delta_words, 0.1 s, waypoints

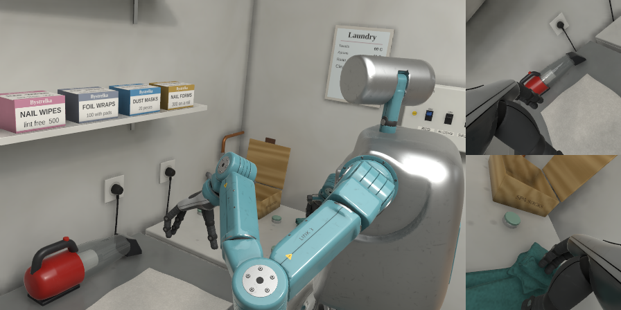R 378 696 1542, 0 100 0, -15 0 99, 55, tips 15 11 125, 21 82 126, 4 80 126. L -53 483 924, 1 100 0, 90 -1 -44, 96, tips 15 12 123, 21 -106 124, 4 -106 125. Base. Camera 744, 3 28 96, 100 -9 0

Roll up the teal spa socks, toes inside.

R left 40 up 10 near 70 cw 13 open 6t500498499i500503500m499505499 L near 1 tipaway 0t500500500i500500500m500500500 B500499500
